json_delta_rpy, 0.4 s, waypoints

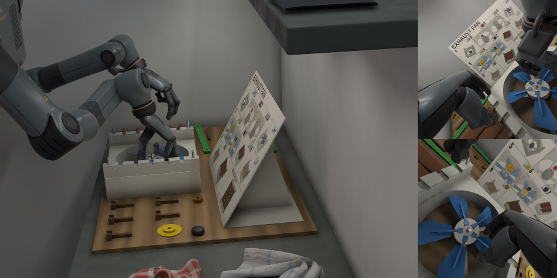R 431 81 85, -33 -10 -94, 94 2 -34, 38, tips 17 19 123, 26 74 125, 6 74 125, -13 41 66. L 454 250 161, 1 0 -100, -96 27 -1, 43, tips 17 -17 124, 26 -77 125, 6 -77 124, -13 -40 67. Base. Camera 496 -1497 741, 5 93 -36, 100 -8 -5

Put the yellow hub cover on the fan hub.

{"right": {"position": {"x": 7.4, "y": -18.8, "z": 79.6}, "thumb": {"thumb_x": 0.2, "thumb_y": 0.0, "thumb_z": 0.3}, "index": {"index_x": 0.0, "index_y": -0.1, "index_z": 0.0}, "middle": {"middle_x": 0.0, "middle_y": 0.5, "middle_z": 0.3}, "ring": {"ring_x": -0.2, "ring_y": 0.0, "ring_z": 0.1}}, "left": {"position": {"x": 0.0, "y": -0.1, "z": -0.2}, "thumb": {"thumb_x": -0.7, "thumb_y": 0.0, "thumb_z": -0.2}, "index": {"index_x": -0.1, "index_y": 0.0, "index_z": -0.3}, "middle": {"middle_x": 0.0, "middle_y": -0.1, "middle_z": 0.0}, "ring": {"ring_x": 0.0, "ring_y": 0.0, "ring_z": 0.1}}}
